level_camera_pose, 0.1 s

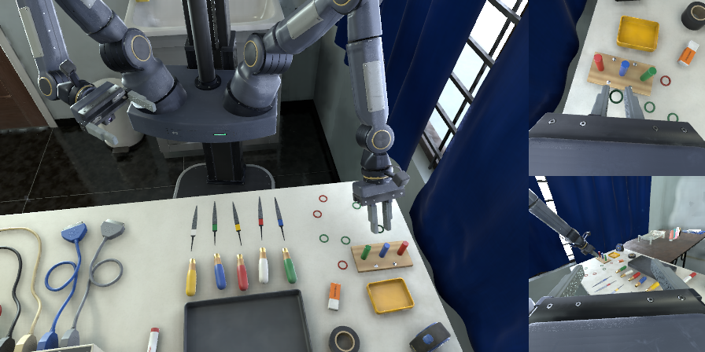R -291 536 604, 86 7 -51, -51 2 -86, 110. L 286 756 473, 15 82 -55, -96 0 -27, 23. Camera 1616, 0 77 64, 100 0 0
R427634401586507449449502414110 L571689368515582445404500473023

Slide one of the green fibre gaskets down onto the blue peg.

L572683361518582446405500468022
